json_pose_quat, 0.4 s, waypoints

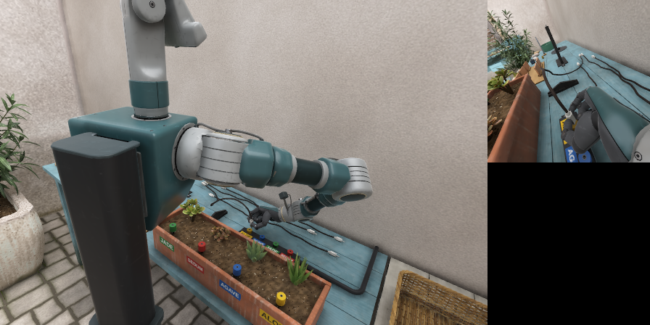R 403 -149 68, -54 62 -57, 77 64 -5, 3, tips 17 34 106, 18 58 108, 6 46 62, -10 43 55, -22 43 50. Base. Camera -374 -347 690, 88 27 -40, 32 -95 6
{"arm": {"position": [0.403, -0.149, 0.068], "rotation": [0.429, -0.387, -0.796, -0.179], "gripper": 0.003, "thumb": [0.017, 0.034, 0.106], "index": [0.018, 0.058, 0.108], "middle": [0.006, 0.046, 0.062], "ring": [-0.010, 0.043, 0.055], "little": [-0.022, 0.043, 0.050]}, "base": [0.000, 0.000, 0.000]}

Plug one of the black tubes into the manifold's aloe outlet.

{"arm": {"position": [0.402, -0.147, 0.064], "rotation": [0.445, -0.369, -0.788, -0.212], "gripper": 0.000, "thumb": [0.017, 0.041, 0.102], "index": [0.020, 0.049, 0.102], "middle": [0.006, 0.046, 0.063], "ring": [-0.010, 0.044, 0.055], "little": [-0.022, 0.042, 0.051]}}
